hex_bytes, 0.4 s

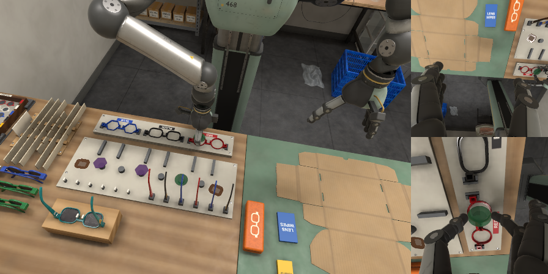R 37 776 606, 0 100 0, 17 0 99, 42, tips 0 -31 145, 23 91 138, 0 29 147, -23 91 138. L 400 488 448, 0 100 0, -99 0 16, 126, tips 0 76 145, 23 -74 147, 0 -74 147, -23 -74 147. Base. Camera 815, 6 79 61, 100 -8 0

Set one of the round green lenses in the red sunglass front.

8057FC81B7EB81B801C85800800800800800800800800800800800800800800800800800800000800800800800800800800800800800800800800800800
